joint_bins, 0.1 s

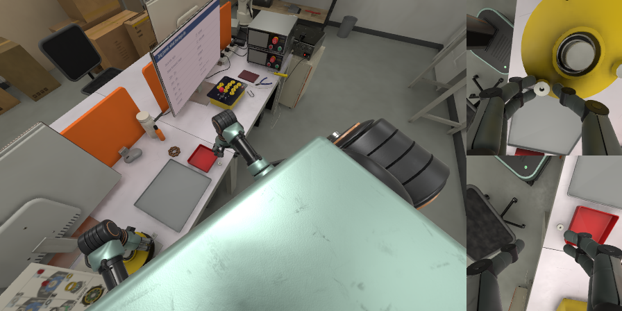R joints 5 3 101 3 -106 -41, 440 -255 198, 0 0 -100, 75 66 0, 58, tips 0 -38 145, 12 37 146, -12 37 147. L joints -12 -1 108 0 -97 -142, 346 231 140, -3 -1 -100, 79 61 -3, 24, tips 0 21 146, 12 -20 146, -12 -20 146. Torso joints 892. Base. Camera 106 -40 886, 39 -30 -87, -60 -80 0

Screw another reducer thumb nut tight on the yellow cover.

128 128 128 128 128 128 118 128 128 128 128 128 128 128 128 128 126 128 130 129 131 172 48 128 128 128 128 128 128 128 128 128 128 128 128 128
